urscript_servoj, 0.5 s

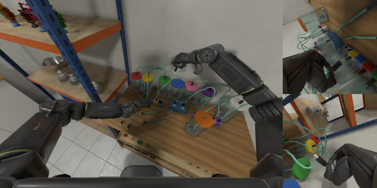R joints 69 50 -55 91 77 -54 -35, 646 -221 343, 48 -7 -87, 46 87 19, 0, tips 15 32 91, 16 44 94, 5 38 52, -8 36 47, -19 35 43. L joints 64 30 -103 100 -29 -26 19, 544 -42 144, 92 -18 -34, 22 97 6, 0, tips 15 -30 91, 16 -44 92, 6 -39 52, -8 -37 47, -18 -35 43. Torso joints 855. Base. Head 0 49. Camera 133 -1 672, 66 0 -75, 0 -100 0
servoj([1.2001, 0.8810, -0.9593, 1.5857, 1.3512, -0.9370, -0.6115]) # right
rq_move(255) # right
set_thumb([0.015, 0.032, 0.091]) # right
set_index([0.016, 0.044, 0.094]) # right
set_middle([0.005, 0.038, 0.052]) # right
set_ring([-0.008, 0.036, 0.047]) # right
set_little([-0.019, 0.035, 0.043]) # right
servoj([1.1249, 0.5249, -1.8020, 1.7390, -0.4992, -0.4458, 0.3328]) # left
rq_move(255) # left
set_thumb([0.015, -0.030, 0.091]) # left
set_index([0.016, -0.044, 0.092]) # left
set_middle([0.006, -0.039, 0.052]) # left
set_ring([-0.008, -0.037, 0.047]) # left
set_little([-0.018, -0.035, 0.043]) # left
set_torso([0.855])
set_base([0.000, 0.000, 0.0000])
set_head([-0.0012, 0.8489])

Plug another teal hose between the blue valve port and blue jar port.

servoj([1.0778, 0.9614, -0.9790, 1.6184, 1.0680, -0.6407, -0.7644]) # right
rq_move(253) # right
set_thumb([0.020, 0.060, 0.067]) # right
set_index([0.024, 0.017, 0.062]) # right
set_little([-0.018, 0.035, 0.043]) # right
servoj([1.0197, 0.3608, -1.6547, 1.3959, -0.6891, -0.2105, 0.4340]) # left
rq_move(254) # left
set_thumb([0.019, -0.053, 0.074]) # left
set_index([0.021, -0.023, 0.073]) # left
set_middle([0.005, -0.038, 0.053]) # left
set_ring([-0.009, -0.036, 0.046]) # left
set_little([-0.018, -0.034, 0.044]) # left
set_base([0.000, 0.000, -0.0001])
set_head([0.0012, 0.8482])
